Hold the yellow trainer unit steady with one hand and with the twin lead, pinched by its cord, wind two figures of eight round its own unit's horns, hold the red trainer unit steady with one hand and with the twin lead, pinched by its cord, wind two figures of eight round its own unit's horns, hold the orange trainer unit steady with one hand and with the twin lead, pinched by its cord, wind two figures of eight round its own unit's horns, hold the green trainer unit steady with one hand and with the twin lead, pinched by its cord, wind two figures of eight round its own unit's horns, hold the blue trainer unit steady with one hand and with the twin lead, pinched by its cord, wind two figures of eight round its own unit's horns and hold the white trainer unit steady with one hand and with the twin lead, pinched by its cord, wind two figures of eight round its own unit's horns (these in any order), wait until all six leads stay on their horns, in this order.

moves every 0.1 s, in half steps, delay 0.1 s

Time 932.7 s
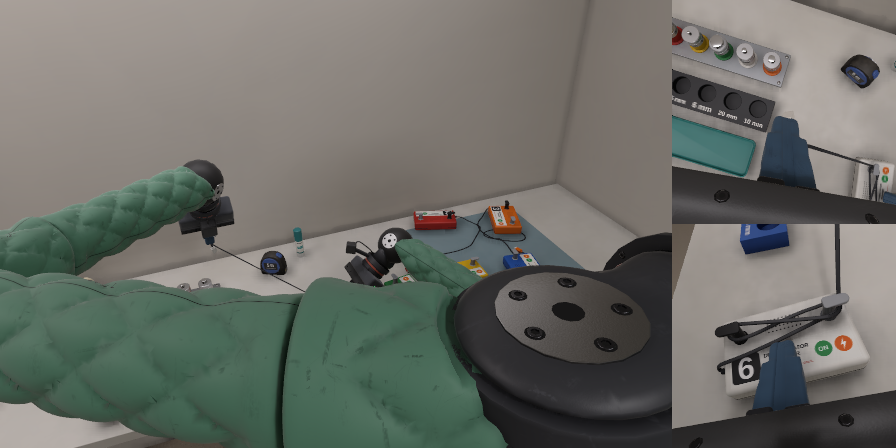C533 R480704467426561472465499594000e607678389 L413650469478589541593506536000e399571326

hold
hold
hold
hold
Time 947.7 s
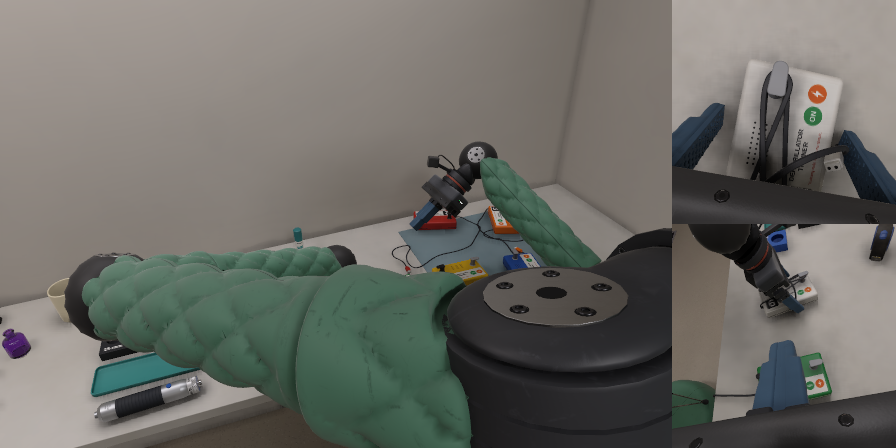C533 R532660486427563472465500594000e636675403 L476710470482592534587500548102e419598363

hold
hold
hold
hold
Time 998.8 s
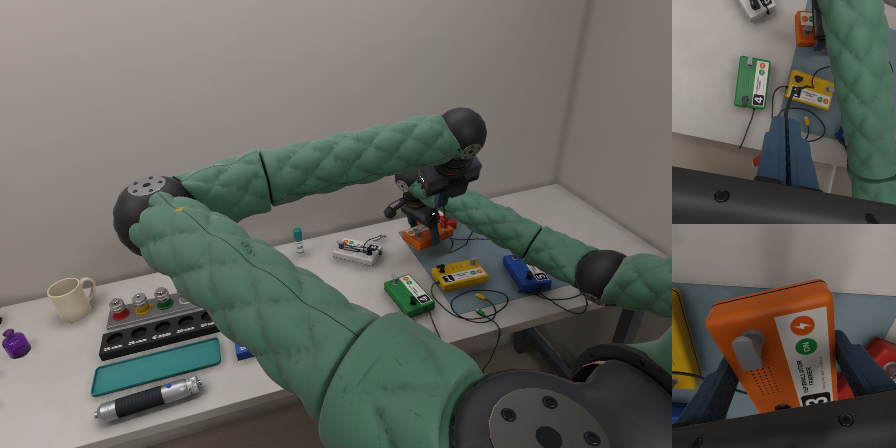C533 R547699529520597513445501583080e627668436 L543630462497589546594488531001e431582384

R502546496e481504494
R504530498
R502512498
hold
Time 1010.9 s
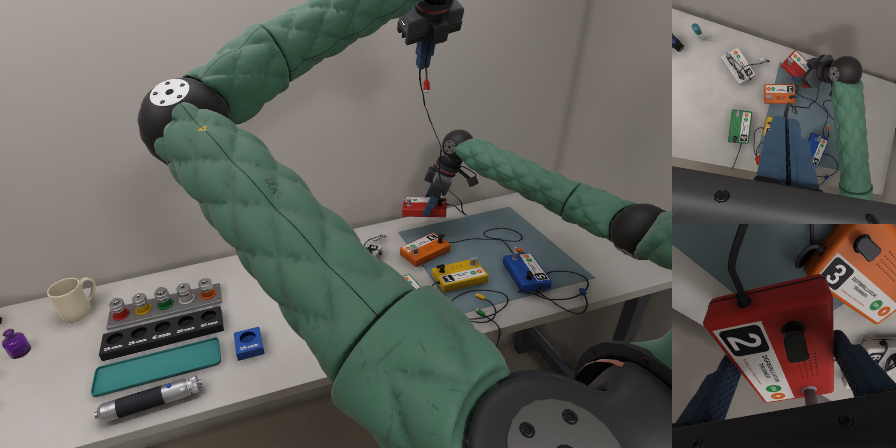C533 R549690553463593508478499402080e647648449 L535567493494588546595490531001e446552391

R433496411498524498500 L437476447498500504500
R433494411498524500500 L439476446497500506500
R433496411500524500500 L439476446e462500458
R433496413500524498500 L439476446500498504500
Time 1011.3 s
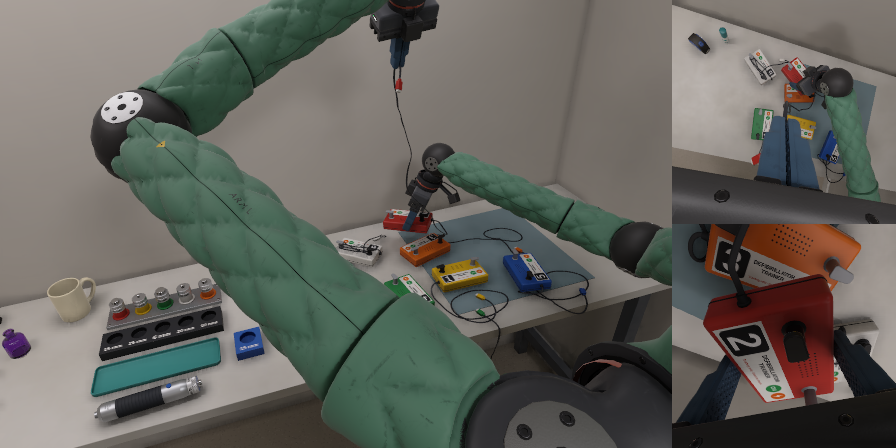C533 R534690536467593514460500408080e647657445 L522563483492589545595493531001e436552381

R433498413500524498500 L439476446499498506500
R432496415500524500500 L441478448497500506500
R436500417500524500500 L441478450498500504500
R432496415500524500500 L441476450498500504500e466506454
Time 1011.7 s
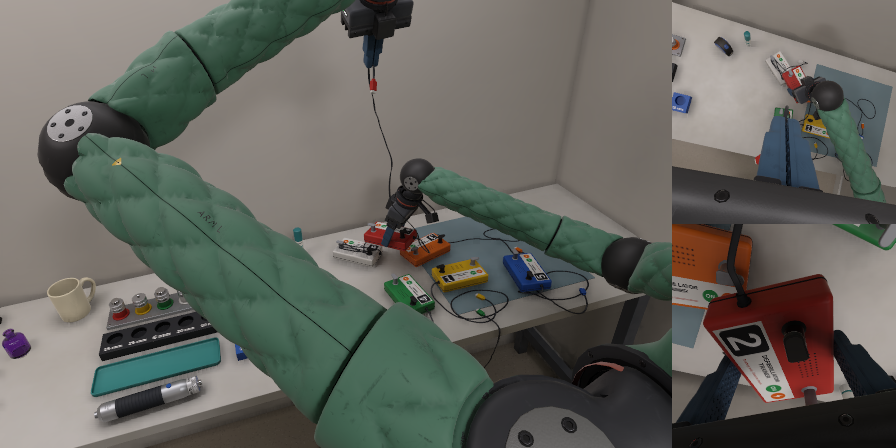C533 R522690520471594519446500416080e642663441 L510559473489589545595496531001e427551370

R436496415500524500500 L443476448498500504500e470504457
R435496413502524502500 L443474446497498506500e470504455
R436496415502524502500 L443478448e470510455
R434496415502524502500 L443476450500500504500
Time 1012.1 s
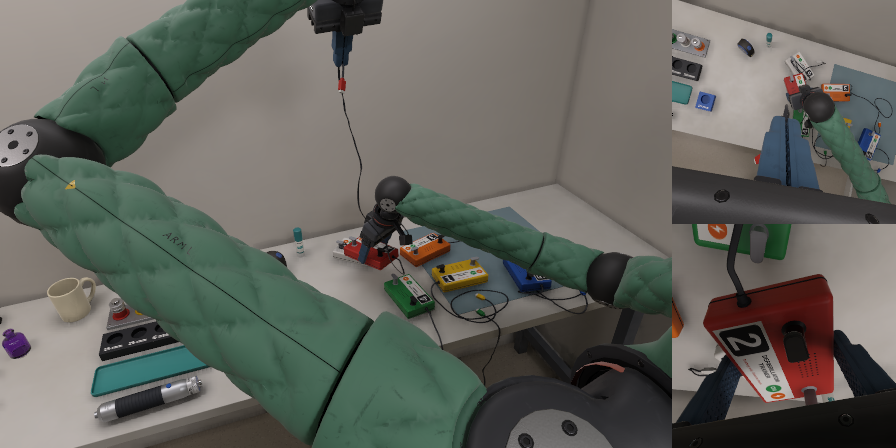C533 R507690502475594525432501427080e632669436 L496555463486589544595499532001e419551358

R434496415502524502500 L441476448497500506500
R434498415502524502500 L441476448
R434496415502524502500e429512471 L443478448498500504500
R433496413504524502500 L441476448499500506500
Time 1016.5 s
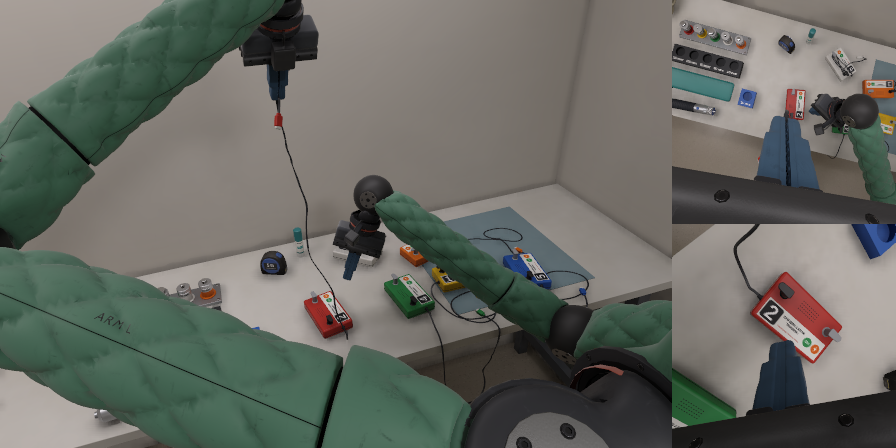C533 R490680466467593487406469517000e607685416 L469561441481589541595506532001e404561332

R504502504473526507500
R502506504471526505500e494502495
R499504506471524505500e503494508
R501502508471524505500
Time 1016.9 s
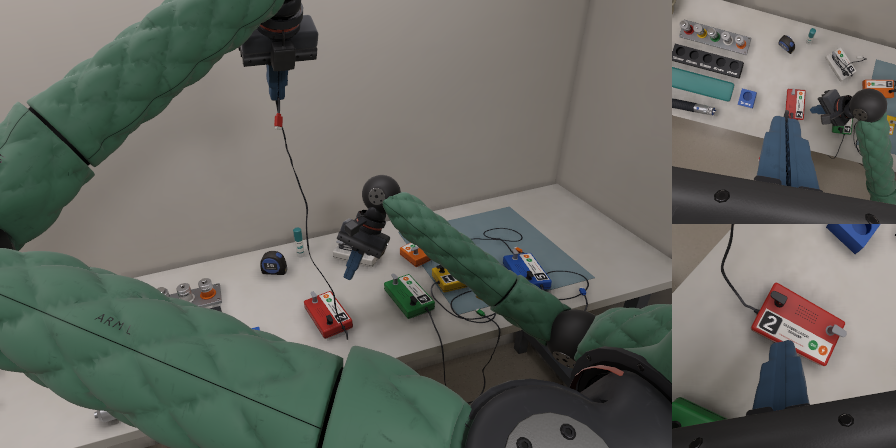C533 R490681467458587474414471543000e607687414 L469561441481589542595506532001e404561332

R503504508472524503500
R503504506472524503500
R501504506470524503500e483502488
R501504506470522501500e496494502
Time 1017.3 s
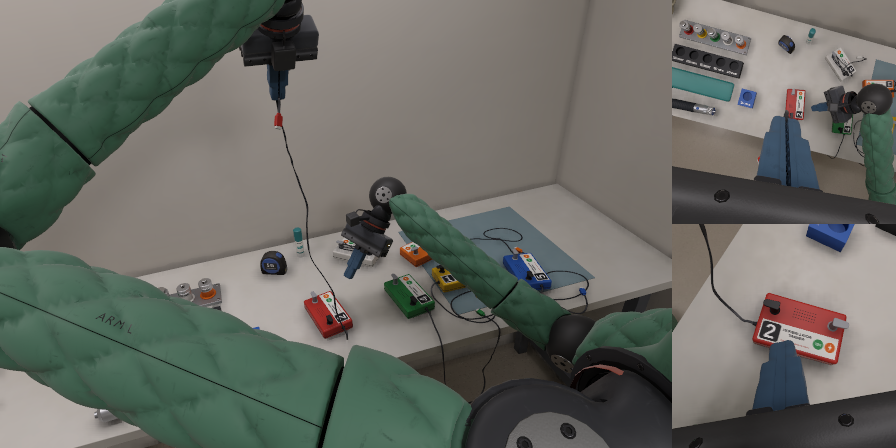C533 R490683469450579465424480562000e606688412 L469561441481589541595506532001e404561332

R503504508470522501500e505490513
R503504508468520501500e499494508
R503504508470520499500e486496499
R502500504482512500500
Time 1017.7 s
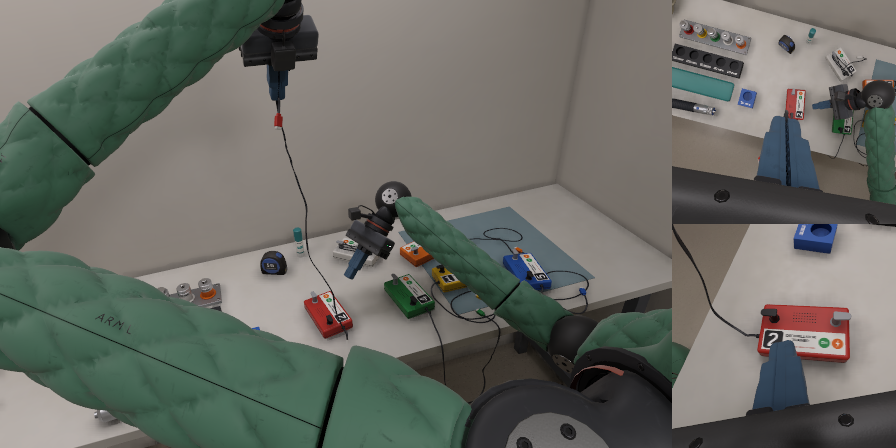C533 R490684471444570455435496576000e607689412 L469561441481589541595506532001e404561332

hold
hold
R502496498500500500500
hold
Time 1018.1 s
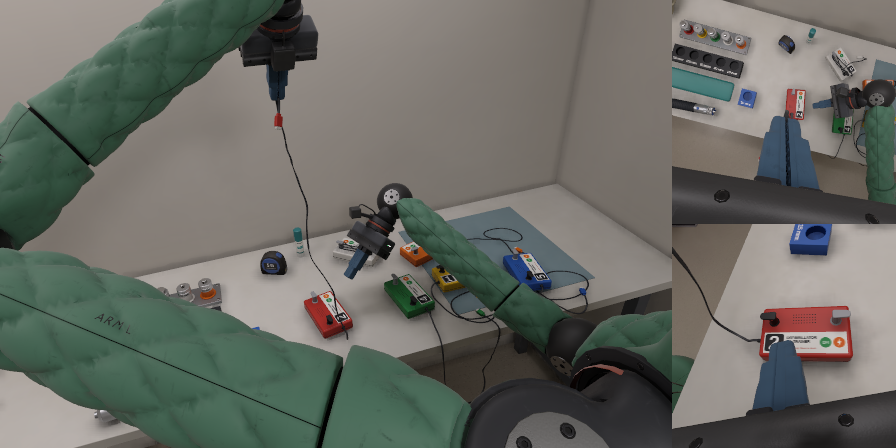C533 R490684471442567454438500578000e606689411 L469561441481589542595506532001e404561331

hold
hold
hold
hold
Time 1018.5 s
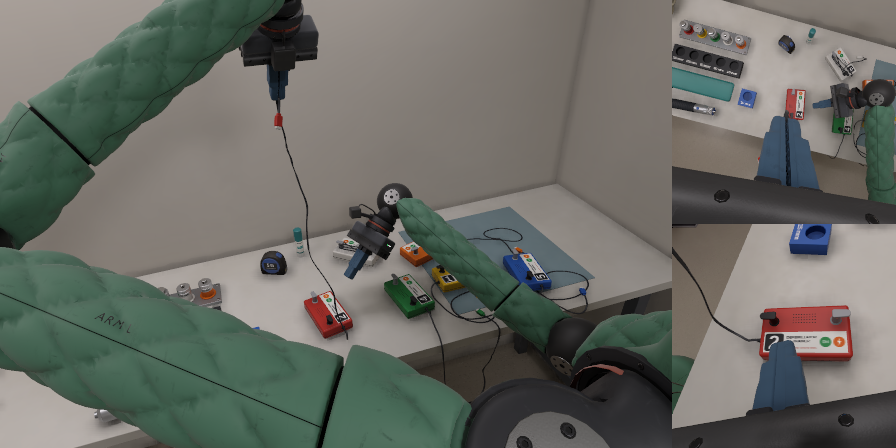C533 R490685472442567454438500578000e606689411 L469561441481589541595506532001e404561332

hold
hold
hold
hold
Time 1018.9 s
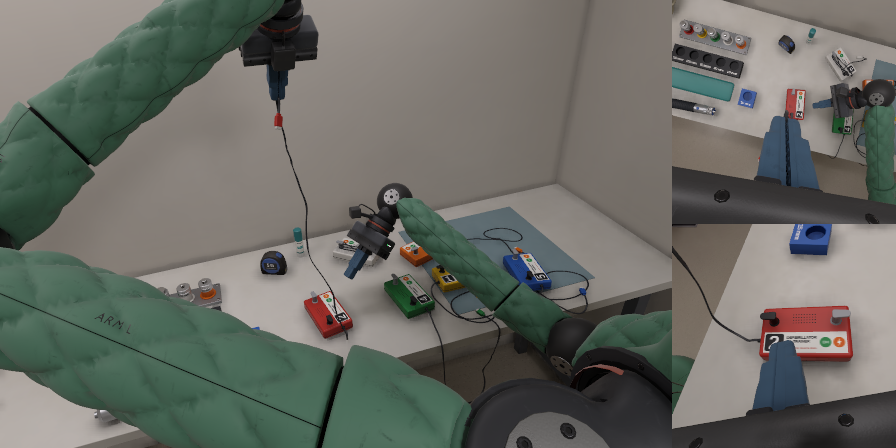C533 R490685471442567454438500578000e606689411 L469561441481589542595506532001e404561332

R483524490502512498500 L491494531e506502521
R466552482502524496500 L477492566e512498537
R456568477502530496500 L471492584502500500500e517498550
R460562482502528496500 L472490582e517502550
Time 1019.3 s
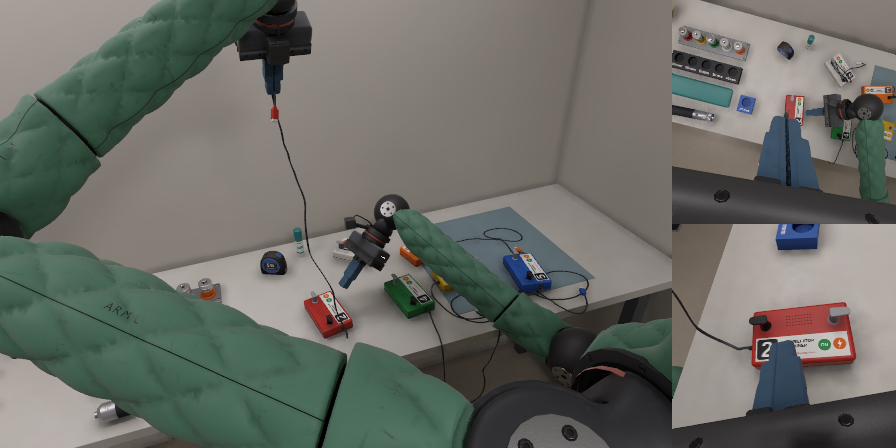C533 R487690470440569459445501583000e606692407 L467560448481589541595506532001e406560335

R473556485502520498500 L474490580e519502552
R489548491502510500500 L474488580e523498555
R498534496502504500500 L474488580
R502524496 L472488582504498500500
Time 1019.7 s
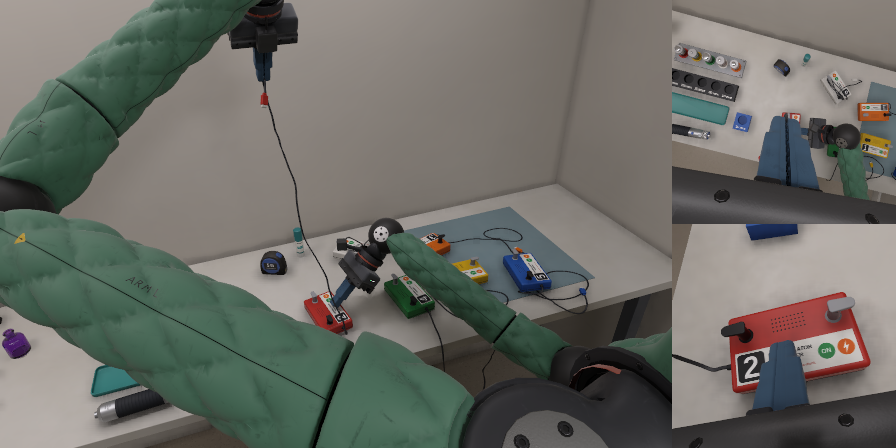C533 R480704467436570470457500590000e605697400 L459559468481589542595505532001e410559344

R502512498 L472490582
L472490582
L470492581e532496558
L474494582e535492556
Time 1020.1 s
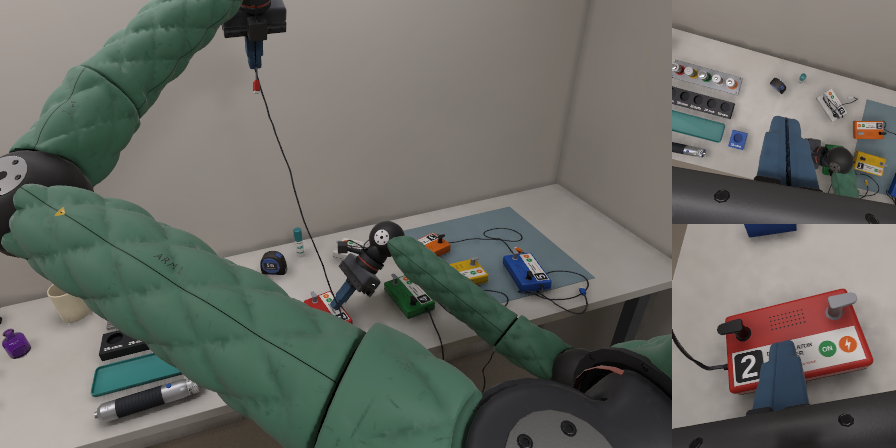C533 R480705467435570470458499591000e605698399 L453557485481589542594505533001e415558355

L486506575
L501522568
L508536575
L511542586
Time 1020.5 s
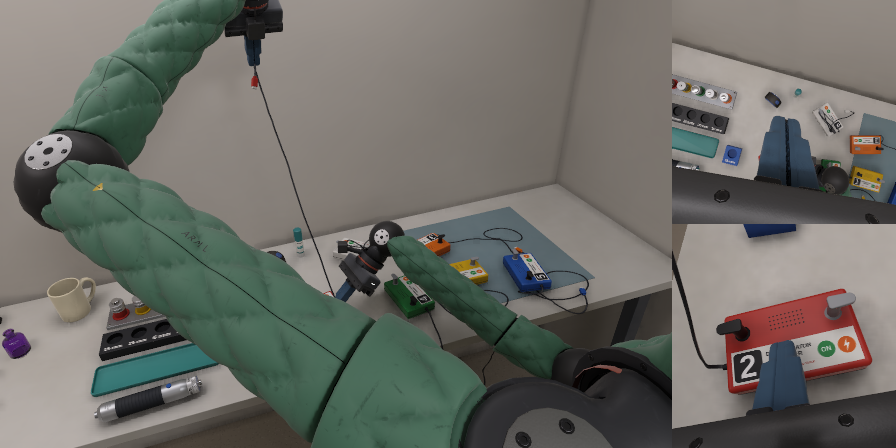C533 R480705467435570470458500591000e605698399 L450560499481589542594505533001e421557365

L511548592
L509548591e555522576
L509548589e559518574
L511546590
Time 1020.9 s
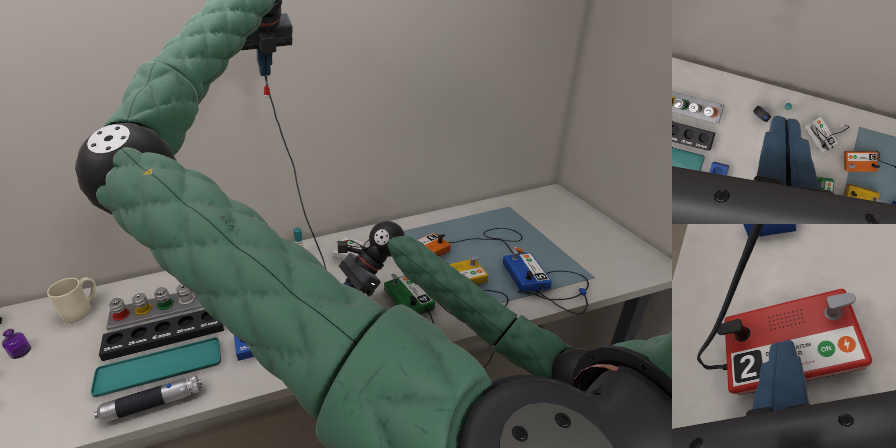C533 R480705467435570470458500591000e605698399 L452572520481589542594505533001e430561378

L511546590
L509550589
L508558579
L510570563
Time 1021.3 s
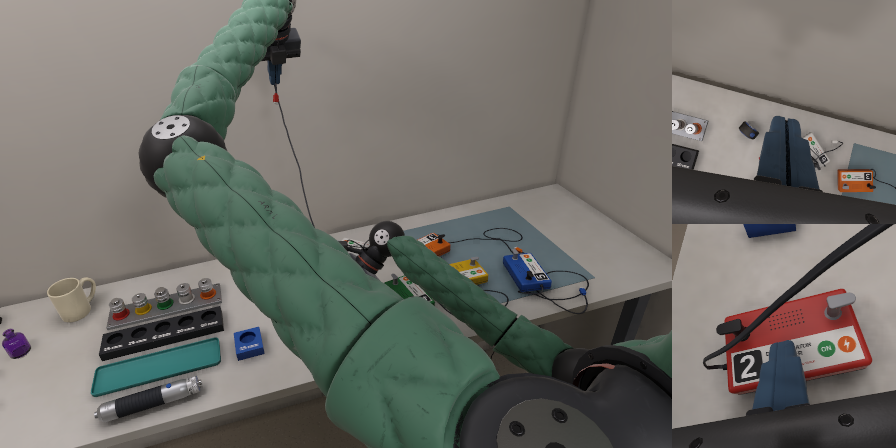C533 R480705467435570470458500591000e605698399 L454583540481589542594505533001e443564393

L506582535e535544536
L503594510502500502500e510552519
L498598498e499558510
L502604496e501560510
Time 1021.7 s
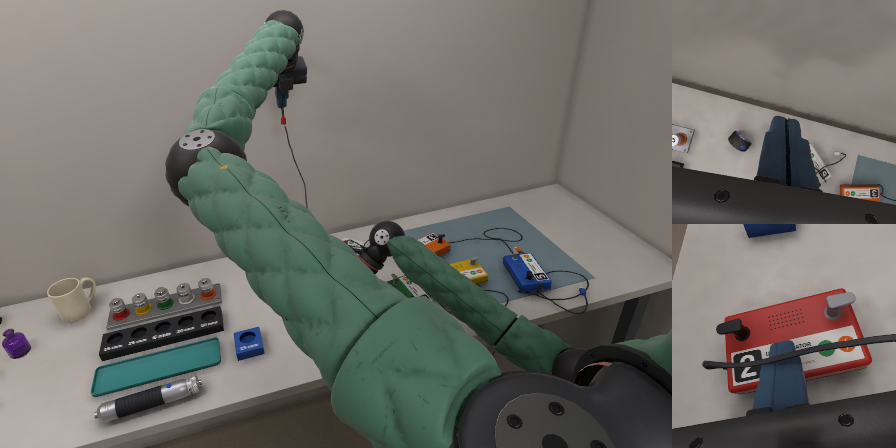C533 R480705467435570470458500591000e605698399 L454601546480588543594505533001e448572398

R502514496 L504604498e505558513
L504598498
L504582498
L504560498
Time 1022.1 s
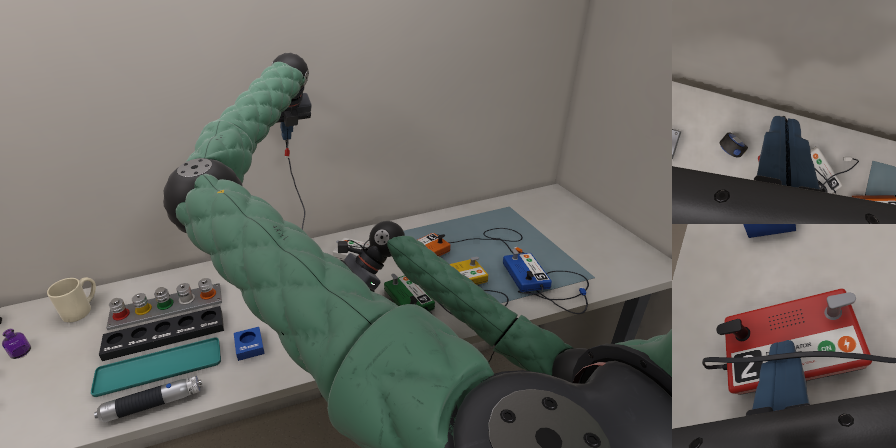C533 R480705467435570470458499591000e605698399 L454623546480588543594505533001e445583397

L504530498
hold
hold
hold
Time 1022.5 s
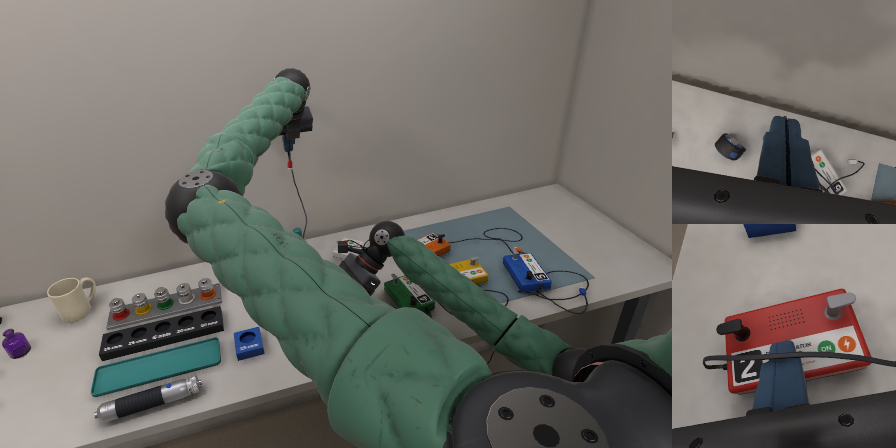C533 R480705467435569470458499591000e605698399 L454630546480588543594505533001e444587397

hold
L502498498
L497482494
L489454487
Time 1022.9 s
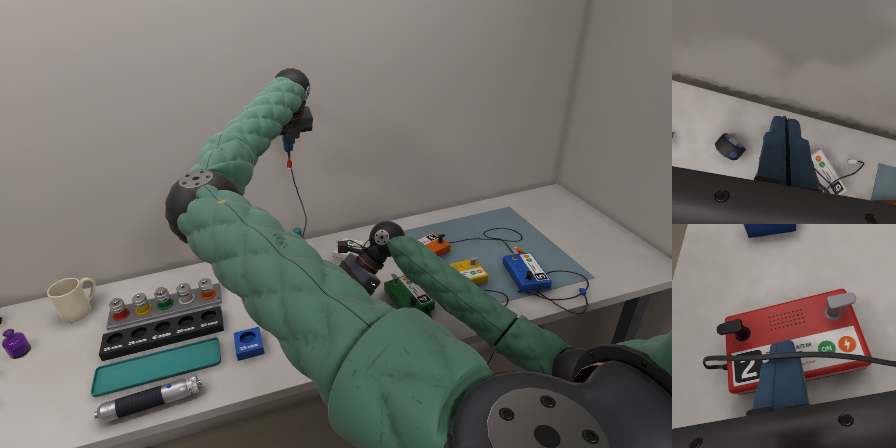C533 R480705467435570470458499591000e605698399 L454630546480588543594505533001e444587397

L480424482e504470500
L472406477
L468396475498498502500
L470394475
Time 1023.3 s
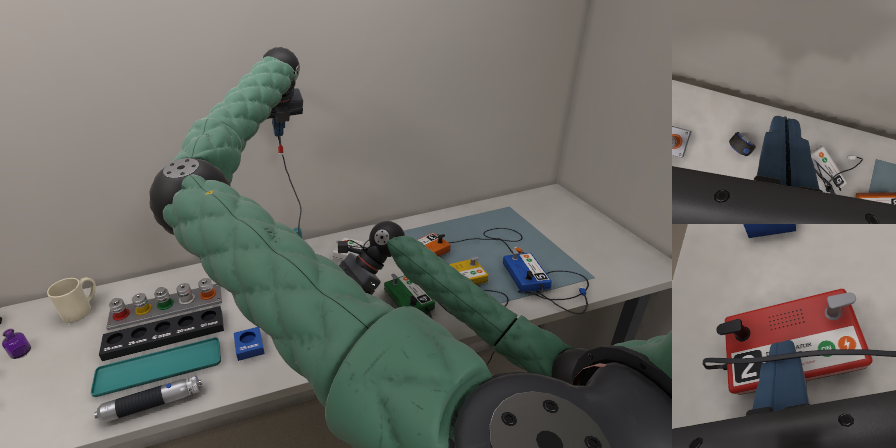C533 R480705467435569470458499591000e605698399 L450617543480588543594505533001e441581394

L472400477
L470398477e510458499
L472418475
L474452477
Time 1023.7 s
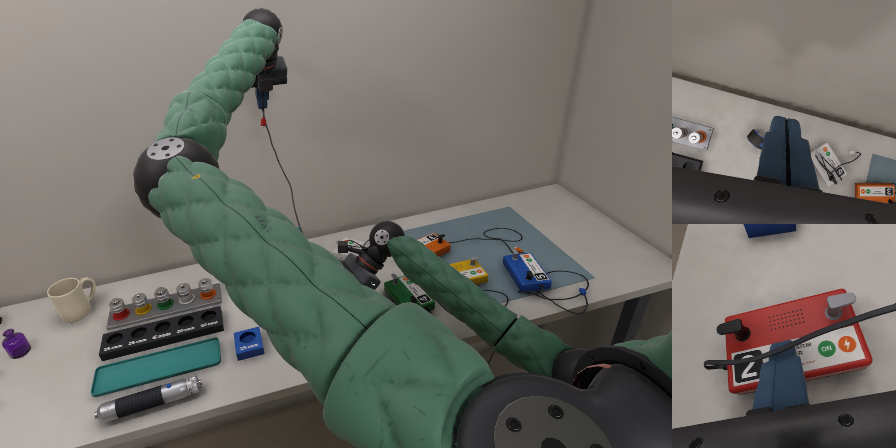C533 R480705467435569470458499591000e605698399 L442593538479588542594506533001e440571391

L484512484
L494566495
L500600498
L502608498e497556510
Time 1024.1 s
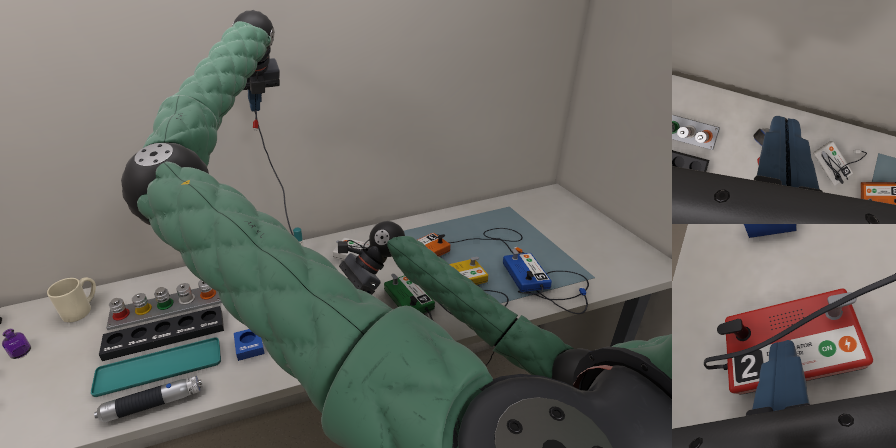C533 R480705467435570470458499591000e605698399 L439599536479588542594506533001e437572388

L504604498500500502500e501554510
L504600498e505552513
L502592496
L502574496
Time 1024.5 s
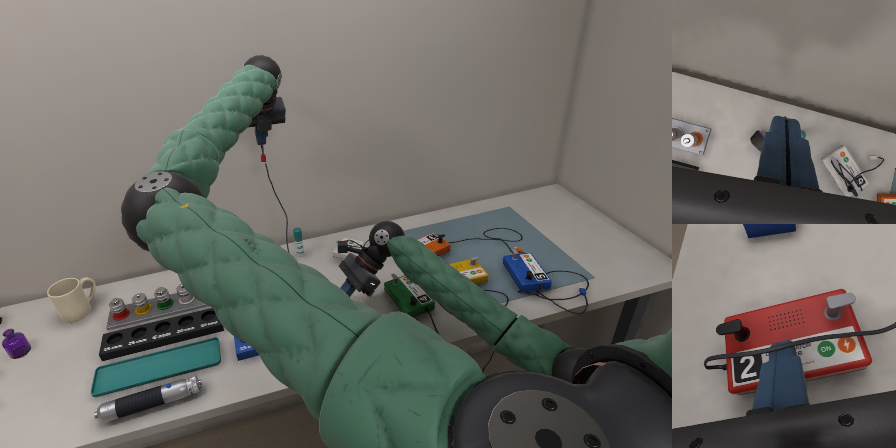C533 R480705467435569470458499591000e605698399 L439622536478588542594507534001e434582387

L502546498500498500500
L504518498
hold
hold
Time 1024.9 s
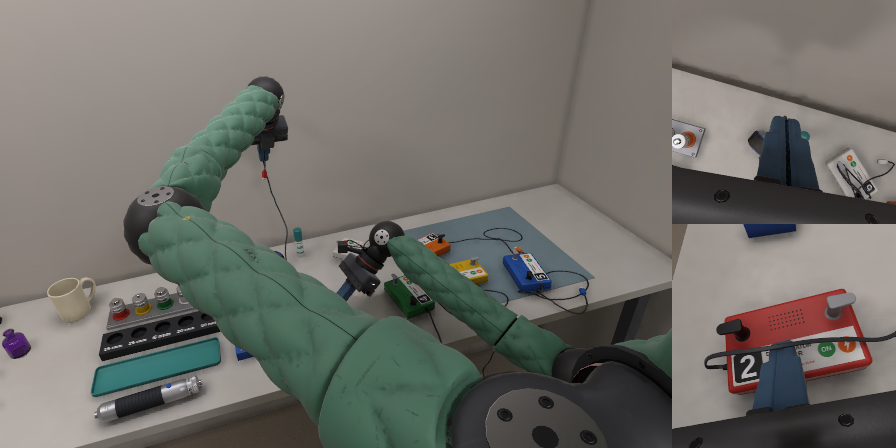C533 R480705467435569470458499591000e605698399 L439631536478588541594507534001e433587387

hold
hold
hold
L480504478496500500500
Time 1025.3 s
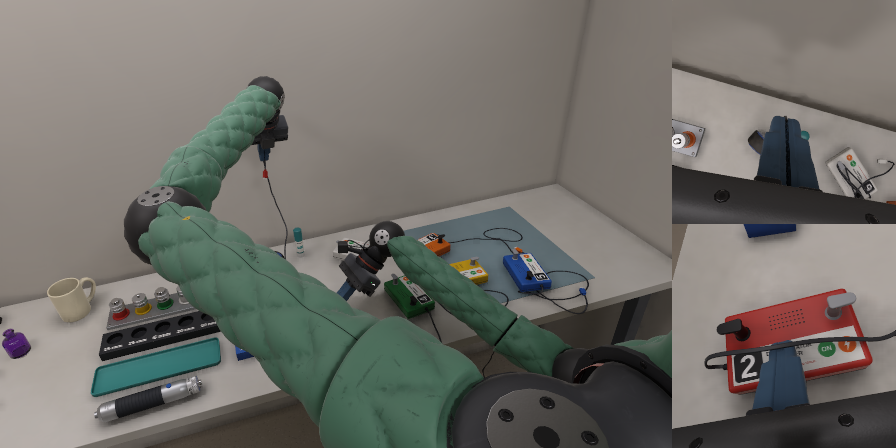C533 R480705467435570470458499591000e605698399 L439630535478588541594507534001e433587387

L454510457494500501500
L430508441e468508463
L422500436498498502500
R502514496 L415496431498498502500
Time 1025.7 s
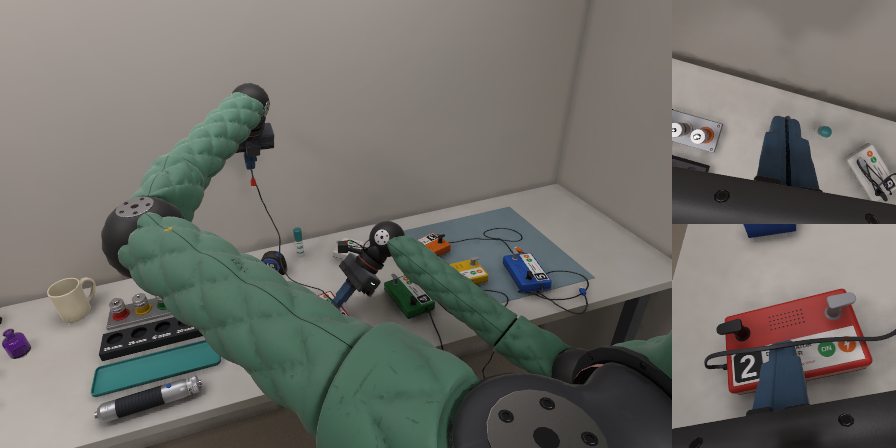C533 R480705467435569470458499591000e605698399 L428633527477589539593509534001e427588380

L420494436
L420496436498500500500
L420496436496500500500e472506455
L418496433e474500459
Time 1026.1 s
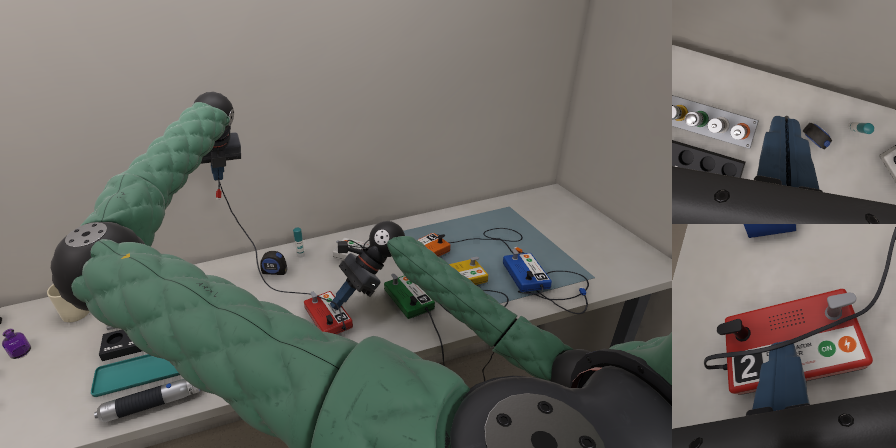C533 R480705467435570470458499591000e605699399 L410632513477590538593510535001e417589367

Re493492505 L418494433498500502500
L420496434
L423484432498498500500
L439474423498498500500
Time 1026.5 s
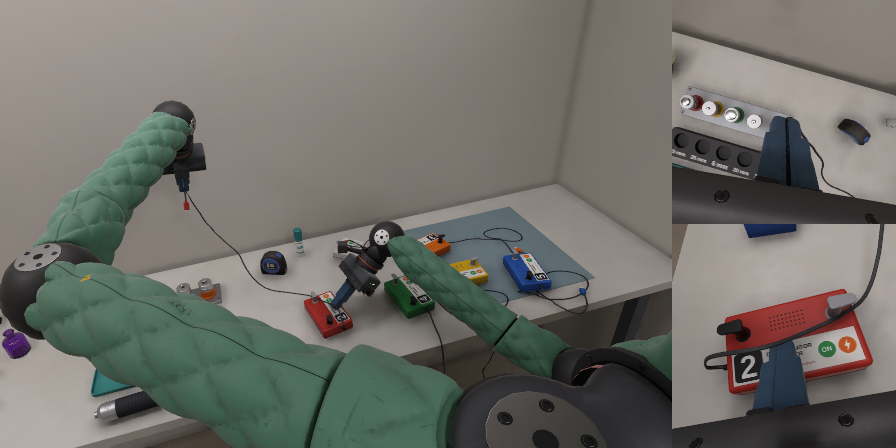C533 R480705467435570470458499591000e605698399 L394632501476590536593511535001e410587354

L454452417498500502500
L468442416498500502500
L471438415
L473440415498498500500
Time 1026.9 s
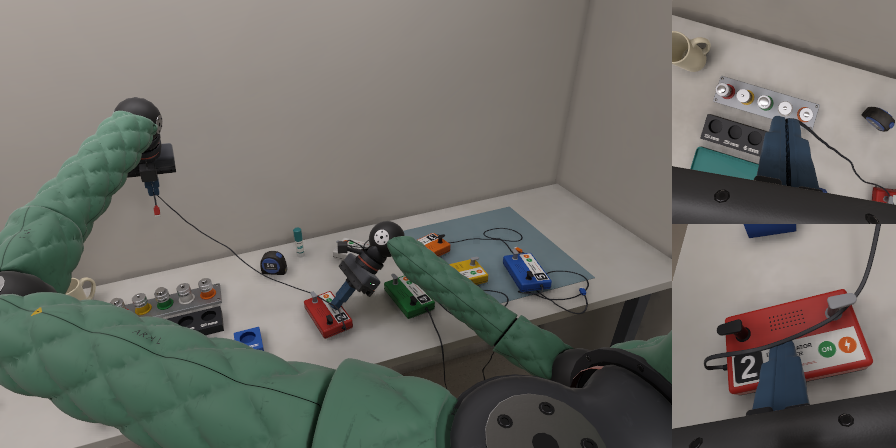C533 R480705467435569470458499591000e605698399 L382623483475590535593512535001e403586339

L474442419
L479450431496500500500
L483462446
L493476471
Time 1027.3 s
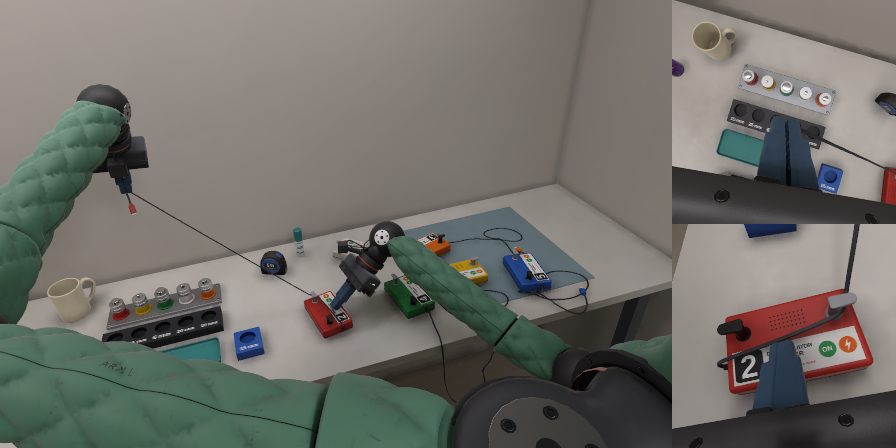C533 R480705467435570470458499591000e605698399 L376612467475591533593512535001e399584325

L499488490
L502494500500500502500
hold
hold
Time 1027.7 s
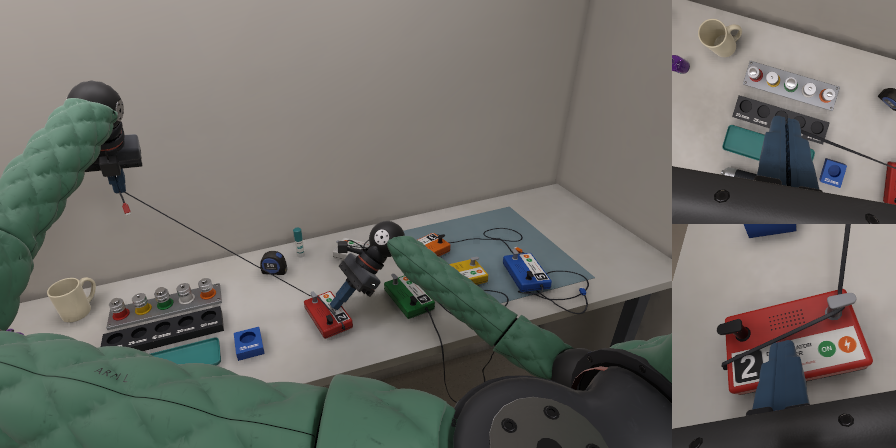C533 R480705467435569470458500591000e605698399 L375611465475591533593512535001e398583322

L502494498
L510490497
L535476494e503490512
L563462490
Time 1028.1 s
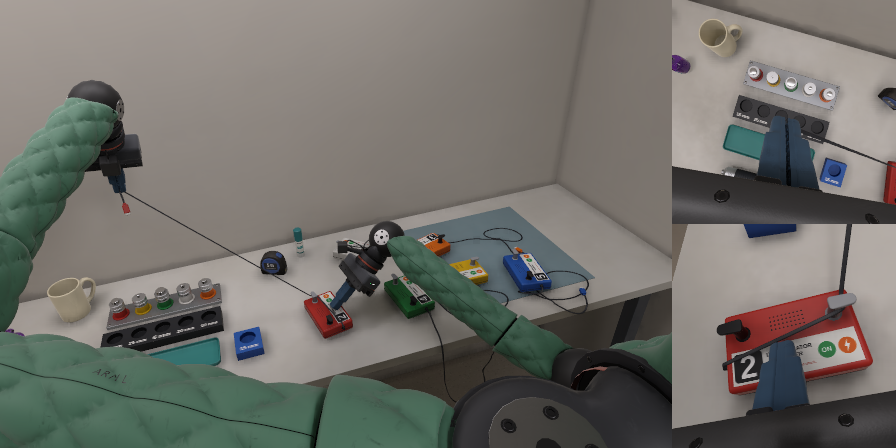C533 R480705467435570470458499591000e605698399 L376610464475591533593513535001e398583322

L584450486500500500500
L596446486
L598446486
L600444486e505482515
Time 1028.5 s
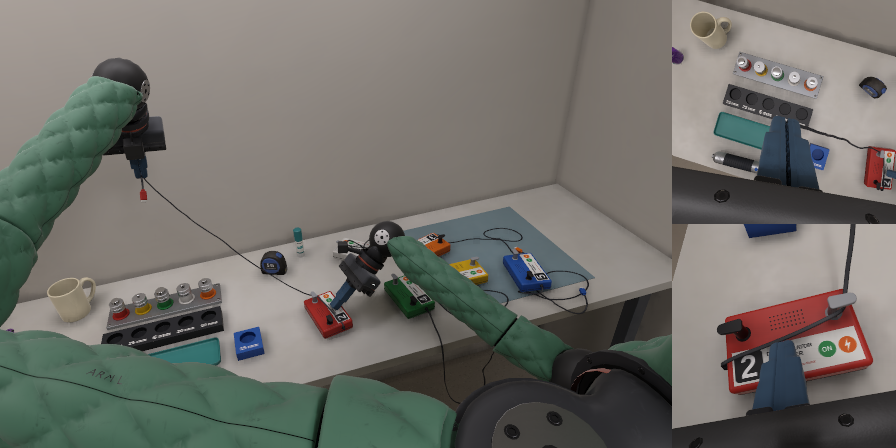C533 R480705467435569470458499591000e605698399 L393600461475591533593513535001e398580320

L598444484498502498500e506476519
L598446484
L598446484
L598448484498500500500
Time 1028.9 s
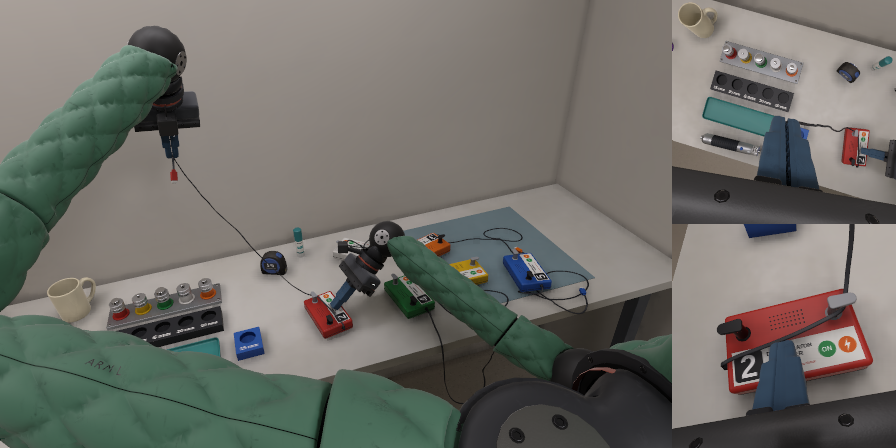C533 R480705467435569470458499591000e605698399 L411591458476591533593512534001e399576322

L600456484496500498500
L608468483
L610478481498502498500e511482531
L613482479
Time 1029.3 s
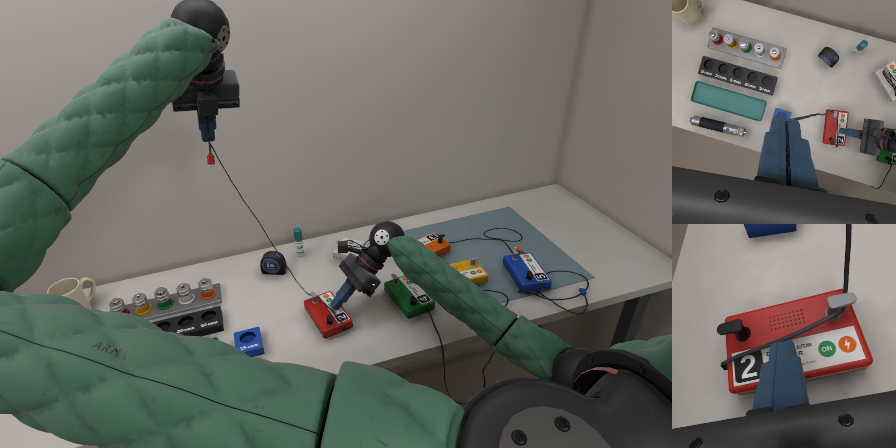C533 R480705467435569470458499591000e605698399 L435582454476592532593512534001e401572327

L609482479
L610486481498502500500
L608486483e518482544
L612492483498502498500e519480546
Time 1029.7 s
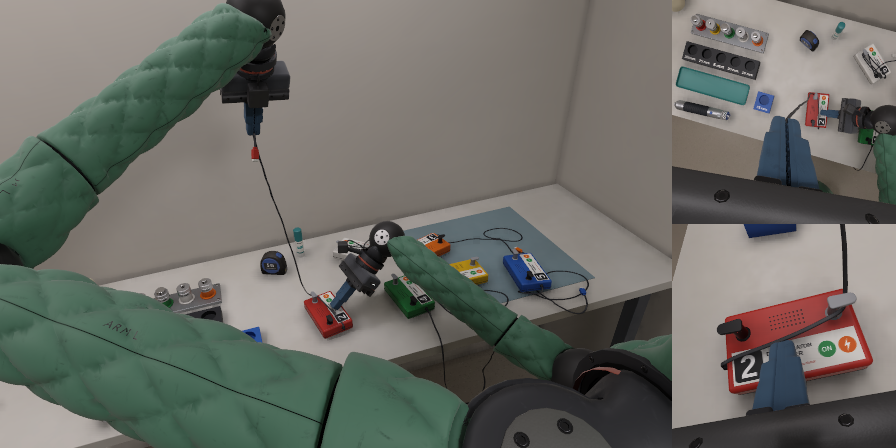C533 R480705467435569470458499591000e605698399 L457579450477592532594512533001e403568333

L610502485
L612512485498500498500
L608520489
L608522489498502498500e526492557
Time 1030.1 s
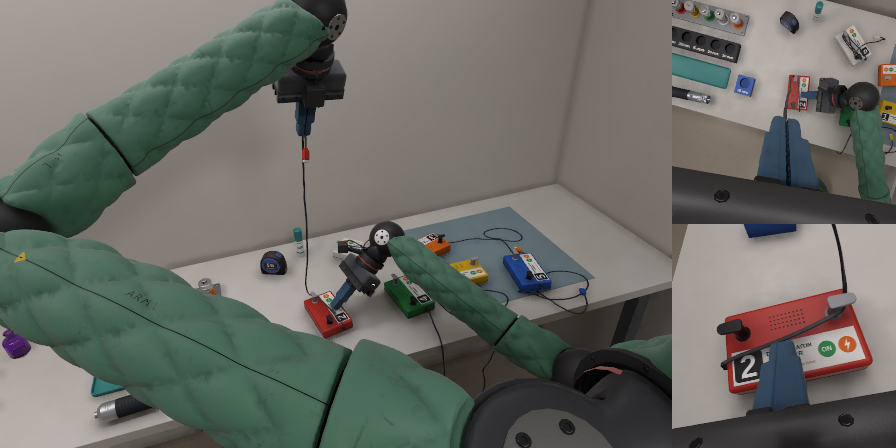C533 R480705467435569470458499591000e605698399 L480580447478592531594512533001e407564343

L608522489
L608522487
L608528485498500500500
L605534481496502500500
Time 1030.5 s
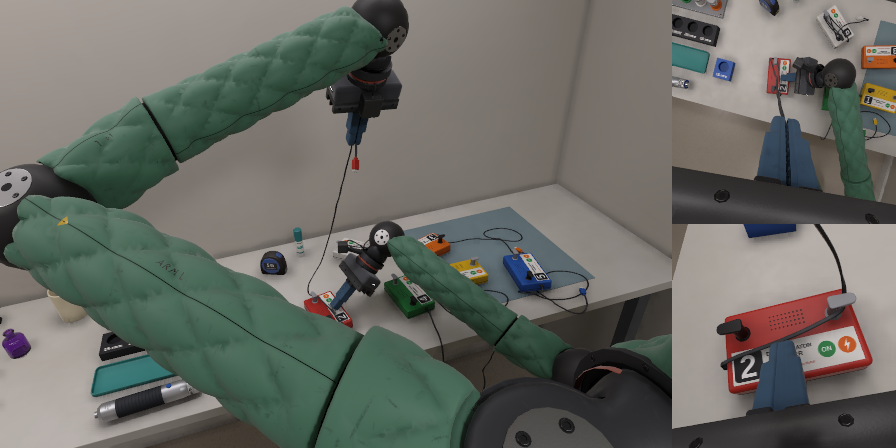C533 R480705467435569470458499591000e605698399 L499585445479593531594511532001e414562355

L593546471e531508553
L586558463496500500500e525512547
L580562460e527516547
L582564460496500500500
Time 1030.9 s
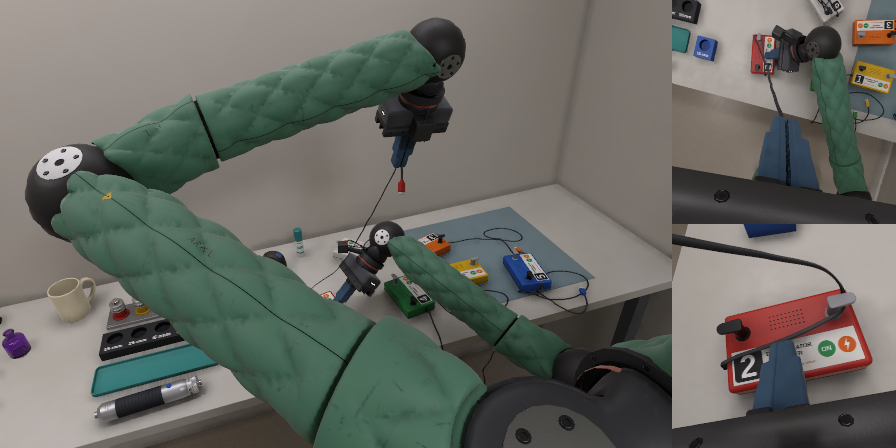C533 R480705467435569470458499591000e605698399 L521597438478593528594512531001e421562367

L582562460
L576566464496500500500
L555584471496502500500
L530596485496500500500e511554527
